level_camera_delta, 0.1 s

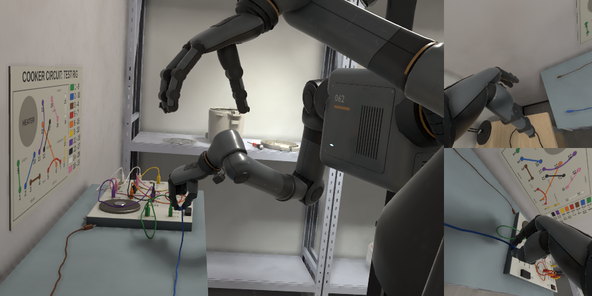R -83 367 1172, -5 94 33, -99 -10 13, 0, tips 16 37 123, 24 57 126, 6 45 63, -14 43 56. L -19 51 665, 0 100 0, 93 0 36, 96, tips 17 13 122, 29 -106 123, 6 -107 125, -18 -107 121. Base. Camera 468, 1 17 99, 100 -8 0

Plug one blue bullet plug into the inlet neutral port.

R494475523474494490500t507523490i498474487m500500500r500500500 L499500500 B500500500
